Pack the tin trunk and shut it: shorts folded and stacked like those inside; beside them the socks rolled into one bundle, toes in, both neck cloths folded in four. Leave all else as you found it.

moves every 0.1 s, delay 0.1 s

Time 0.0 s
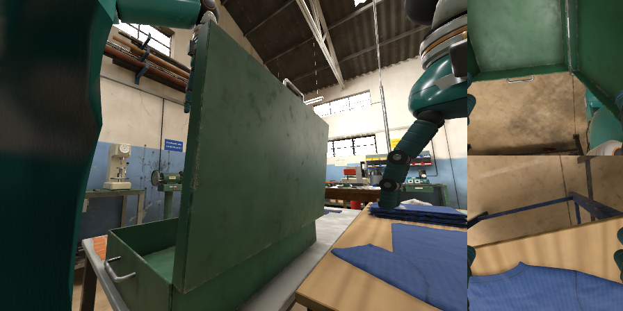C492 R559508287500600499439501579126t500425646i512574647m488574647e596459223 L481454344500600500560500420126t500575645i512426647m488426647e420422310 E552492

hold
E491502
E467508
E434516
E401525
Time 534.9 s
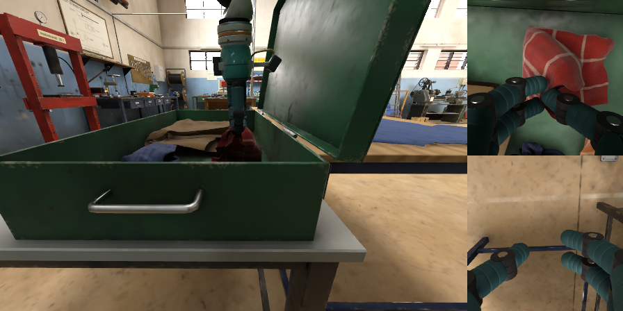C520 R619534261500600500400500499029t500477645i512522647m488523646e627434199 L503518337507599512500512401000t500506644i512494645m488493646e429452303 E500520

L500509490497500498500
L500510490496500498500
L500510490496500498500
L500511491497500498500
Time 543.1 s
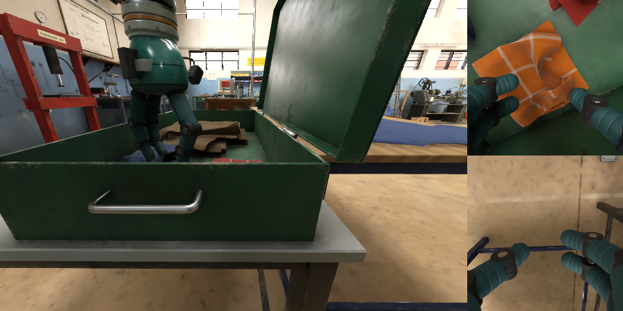C520 R619534261500600500400500499029t500477645i512522647m488523646e627434199 L475522307500600500585500447047t500532645i512468646m488468646e402449293 E500520

L496507500500483500500t500499500
L496510499501482500500t500496499i500503499m500503499
L495512499501482500500t500499500i500501500m500501500e498501499
L495512499500483500500i500501500m500501500
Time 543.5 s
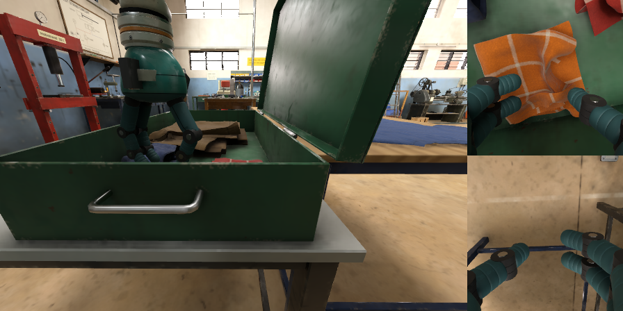C520 R619534261500600500400500499029t500477645i512522647m488523646e627434199 L473525307500600500596500471042t500530645i512471646m488470646e401450293 E500520

L495511499500484500500i500499500m500499500
L496510498500487500500i500501500m500501500
L497507499500490500500
hold
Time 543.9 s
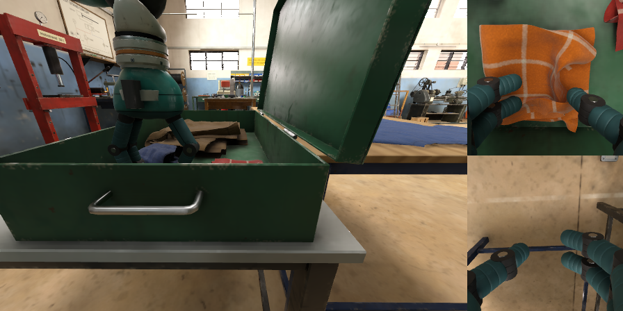C520 R619534261500600500400500499029t500477645i512522647m488523646e628434199 L471530307500600500600500494041t500529645i512471646m488471646e400452292 E500520

L500501500
hold
hold
L499501500
L497503500
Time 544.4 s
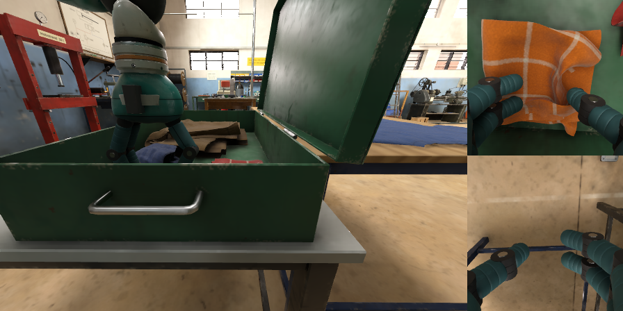C520 R619534261500600500400500499029t500477645i512522647m488523646e628434199 L471531306500600500600500499040t500529645i512472646m488472646e400453292 E500520

L495506501
L494507501
L494507500
L495508500
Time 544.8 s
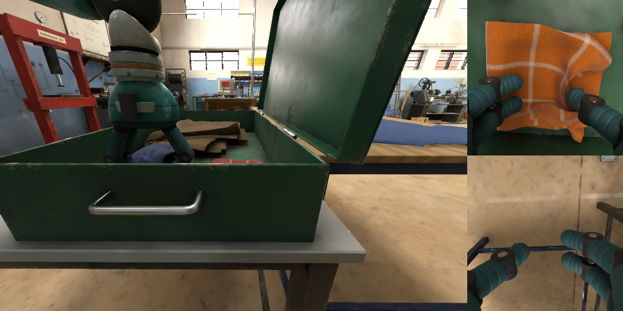C520 R619534261500600500400500499029t500477645i512522647m488523646e628434199 L468534307500600500600500499040t500529645i512472646m488472646e398454292 E500520

L495509500
L495508500
L496506500
L497505500
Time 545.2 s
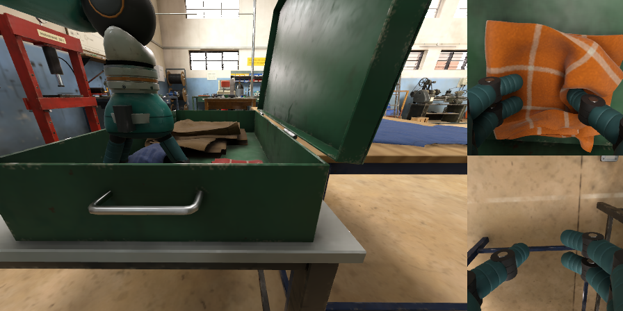C520 R619534261500600500400500499029t500477645i512522647m488523646e628434199 L466537307500600500600500499040t500529645i512472646m488472646e397455291 E500520

hold
hold
hold
hold
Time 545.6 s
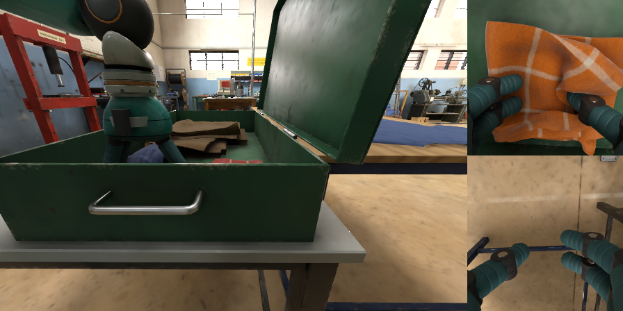C520 R619534261500600500400500499029t500477645i512522647m488523646e628434199 L466538307500600500600500499040t500529645i512472646m488472646e396456291 E500520

L499502500
L499503500t500501500
L500503500
L500504500
hold
L499504500500499501500
Lt500501501
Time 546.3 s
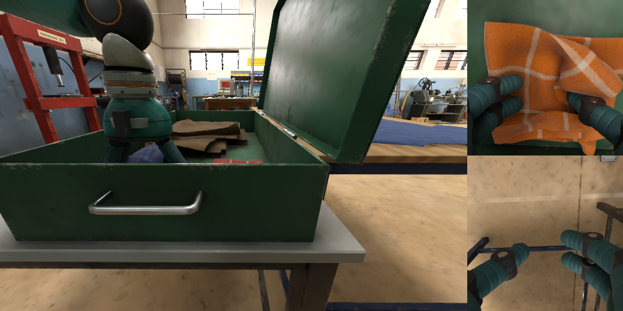C520 R619534261500600500400500499029t500477645i512522647m488523646e628434200 L466538307501600500600499499040t500529645i512472646m488472646e396456291 E500520

hold
Lt500502501i500499500
L499503500500500500500
L499503500500500498500t500504501m500499500
L500503500500500498500t500505501i500497500m500498500
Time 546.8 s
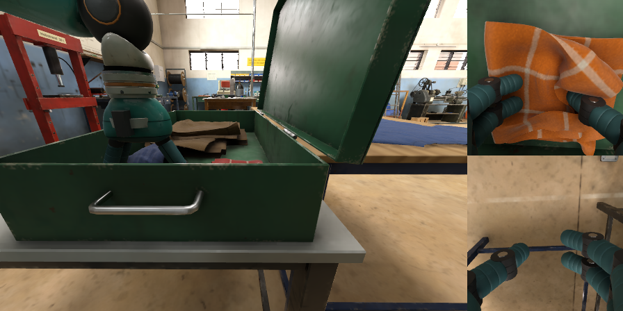C520 R619534261500600500400500499029t500477645i512522647m488523646e628434200 L466538307501600500600499499040t500529645i512471646m488472646e396456291 E500520

L501503500i500497501
L502503500t500507501i500494501m500495501
L503503500t500504501i500495501m500496501
Lt500506500i500492501m500493501
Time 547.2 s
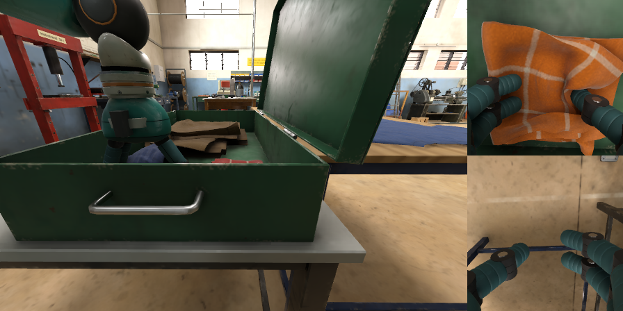C520 R619534261500600500400500499029t500477645i512522647m488523646e628434199 L466538307503600501600497499046t500533646i512470646m488470646e395457290 E500520

L502503500t500503500
L502503500t500506500i500491501m500492501
L502503500t500501500m500492501
L501503500t500501499i500491500m500491500
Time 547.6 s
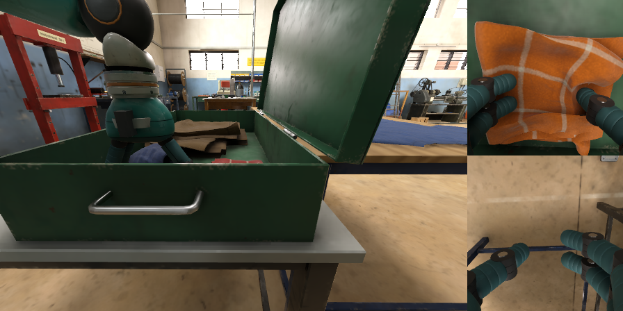C520 R619534261500600500400500499029t500477645i512522647m488523646e628434199 L468538307503600501600497499057t500539646i512465646m488465646e396457291 E500520

L501503500i500491500m500492500
L501503500t500501499i500492500m500492500
L502503500t500502500i500493500m500494500
Lt500503500i500494500m500494500
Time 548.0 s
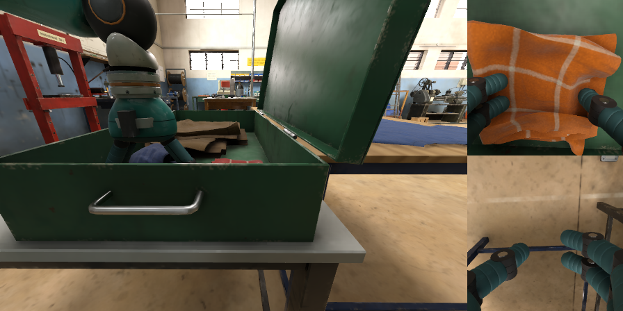C520 R619534261500600500400500499029t500477645i512522647m488523646e628434199 L468538307502600501600498499065t500540645i512457646m488458646e397457291 E500520

L501503499t500503500
L502503499t500503500i500496500m500495500
Lt500503500i500496501m500496501
L502503500t500503500
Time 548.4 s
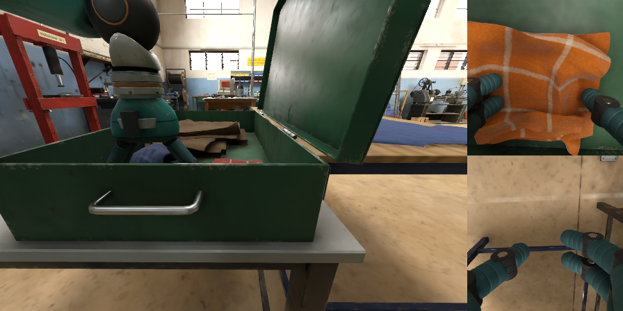C520 R619534261500600500400500499029t500477645i512522647m488523646e628434199 L469538307502600501600498499073t500543645i512453646m488453646e398457292 E500520

Lt500503500m500497501
L501503500m500499500
L501503500t500502500
Li500501500m500501500
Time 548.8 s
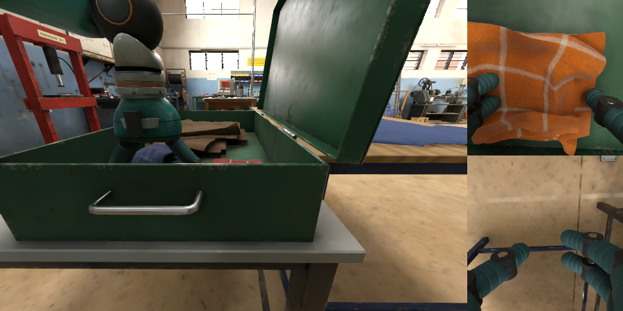C520 R619534261500600500400500499029t500477645i512522647m488523646e628434199 L470538307502600501600498499079t500546645i512450647m488450647e399457293 E500520

Li500502500m500502500
Li500503500m500503500
Li500504501m500503501
Li500504501m500504501
Li500505501m500504501
Li500505500m500505501
Li500505500
Li500505500m500505500
hold
L501502499
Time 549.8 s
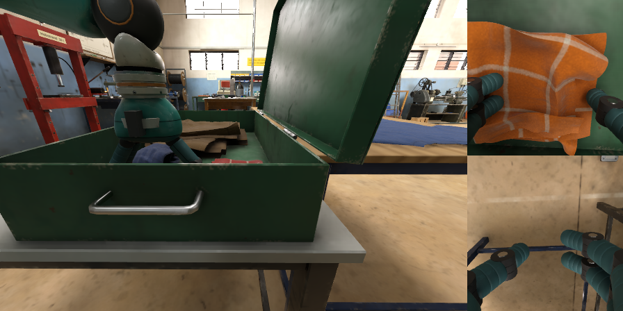C520 R619534261500600500400500499029t500477645i512522647m488523646e628434199 L470538307502600500600498499076t500547645i512455647m488454646e399457293 E500520

L501499499
L501494500500500500500
L502488501501500501500e505491501
L504484502502500502500i500498500m500499500e504486501
L504483503504500501500m500498500
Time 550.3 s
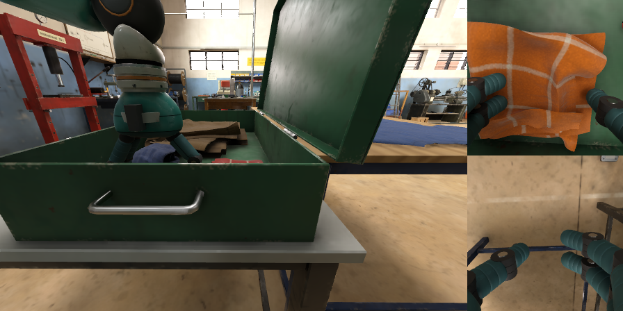C520 R619534261500600500400500499029t500477645i512522647m488523646e628434199 L470536307501600501600499499074t500547645i512457647m488456647e399455293 E500520

L505483504506500501500
L505483505506500500500m500498500
L506484505506500500500i500499500
L505486505505500500500
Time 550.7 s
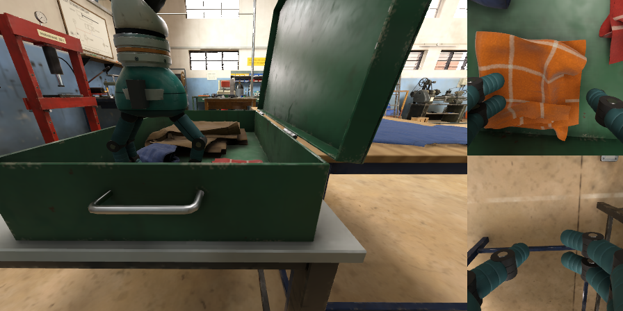C520 R619534261500600500400500499029t500477645i512522647m488523646e628434199 L472528309500600508600500499076t500547645i512455647m488455647e401450293 E500520

L503491503504500500500
L502495502
hold
L500500500
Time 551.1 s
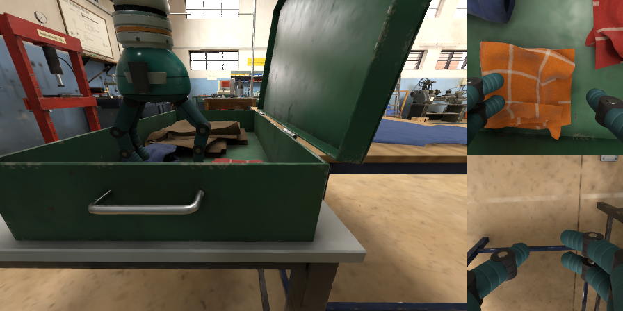C520 R619534261500600500400500499029t500477645i512522647m488523646e628434199 L474524310500599514600500499076t500547645i512454647m488454647e402448293 E500520

hold
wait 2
L506501501501500500500t500497500i500502500m500502500
L514501502503500500500t500494500i500505500m500505500
L523501502505500500500t500499500i500501500m500501500
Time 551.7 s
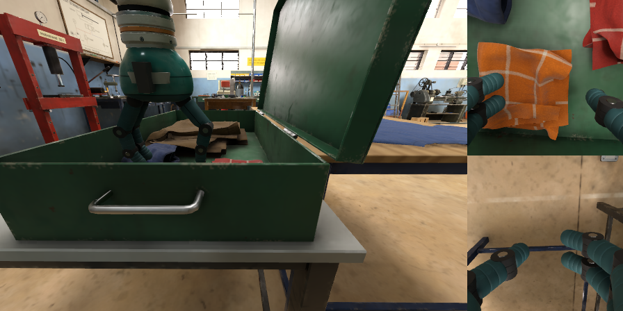C520 R619534261500600500400500499029t500477645i512522647m488523646e628434199 L476524311500599515600500499074t500546645i512455647m488455647e402448293 E500520

L528502503507500500500t500495500i500504500m500504500
L531502503507500500500t500497500e532499513
L531502503507500501500t500496500
L531502504508500500500t500497500i500503500m500503500
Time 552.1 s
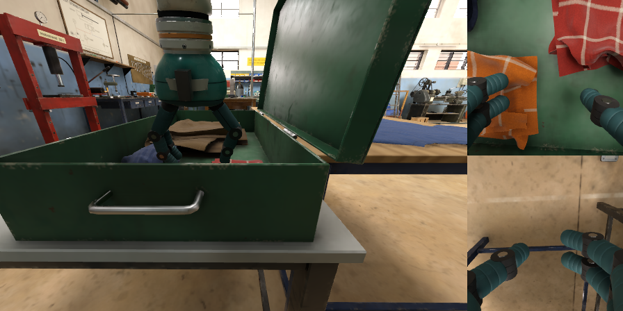C520 R619534261500600500400500499029t500477645i512522647m488523646e628434199 L488525312500597524600500499065t500541645i512459647m488459647e413449298 E500520

L530503503507500500500t500497500
L524501502506500500500t500493499i500506499m500506499
L517501501504500500500t500499500i500501500m500501500
L509500501t500494500i500505500m500505500
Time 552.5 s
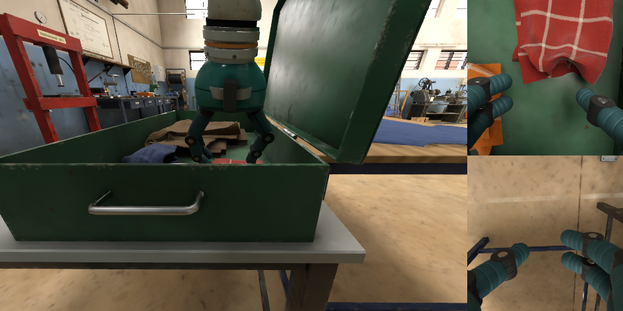C520 R619534261500600500400500499029t500477645i512522647m488523646e628434199 L499526313499594533600501500056t500536645i512463646m488463646e427450302 E500520

Lt500501500i500501500m500501500
L500500500t500501500m500501500
hold
L500500500500501500500
L500501501499502503500
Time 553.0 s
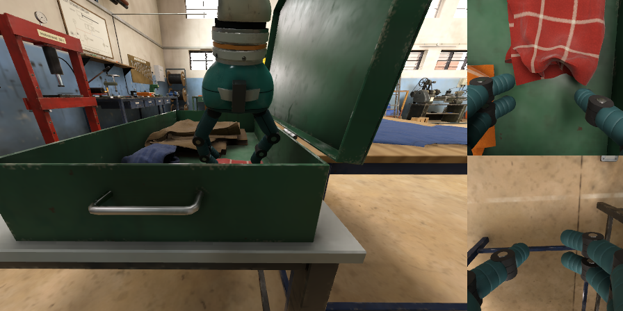C520 R619534261500600500400500499029t500477645i512522647m488523646e628434199 L501526313499594534600501500055t500536645i512465646m488464646e429450302 E500520

L500501501498504506500
L500502501497506509500
L500502501496508512500
L500503501495508514500
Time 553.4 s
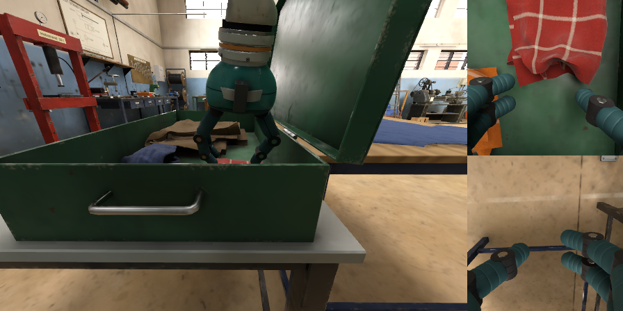C520 R619534261500600500400500499029t500477645i512522647m488523646e628434199 L500526314494595532599509494055t500537645i512464646m488464646e433449303 E500520

L500503501495508514500t500499500m500501500e524495500
L500503501495509514500
L500503501495509513500
L500504501496507511500
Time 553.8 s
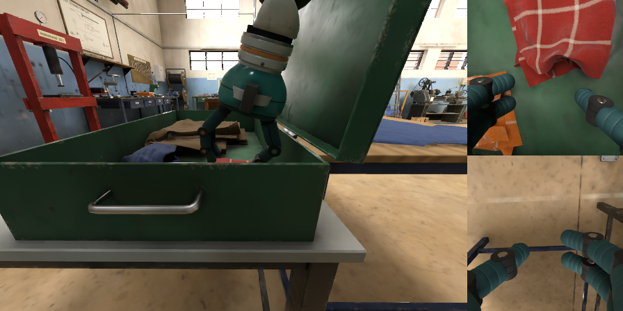C520 R619534261500600500400500499029t500477645i512522647m488523646e627434199 L500528314478594527594528480054t500536645i512464646m488465646e442448303 E500520

L499507502498505509500
L498509503499503505500
L497511504
L496510506
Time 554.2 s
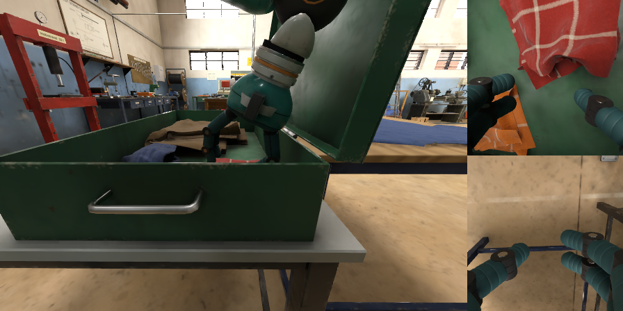C520 R619534261500600500400500499029t500477645i512522647m488523646e627434199 L499530315468591525587539471054t500536645i512464646m488465646e448450303 E500520

L495507508
L495504508
L496502506
L498501503
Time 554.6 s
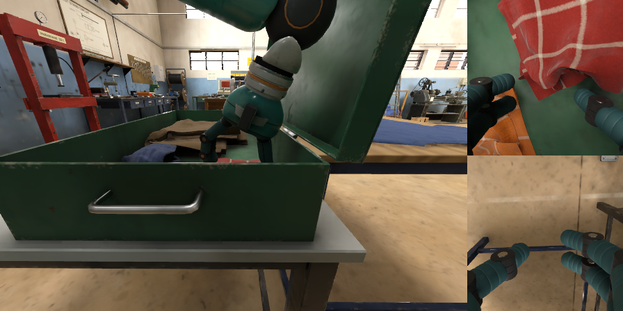C520 R619534261500600500400500499029t500477645i512522647m488523646e627434199 L497534318468591525587539471054t500536645i512464646m488465646e447452303 E500520

L500500501
hold
hold
L499500501
L498500503
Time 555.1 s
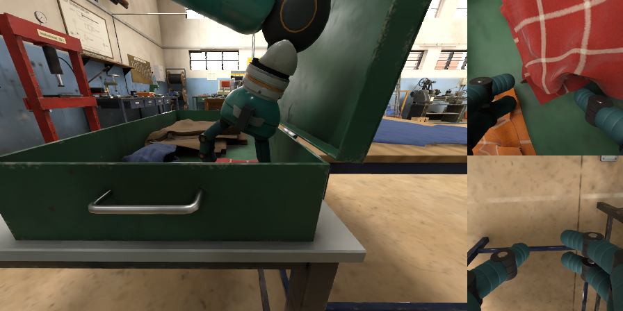C520 R619534261500600500400500499029t500477645i512522647m488523646e627434199 L497534319468591525587539471054t500536645i512464646m488465646e446452303 E500520

L497501506
L497501507
L496500507
L495500506
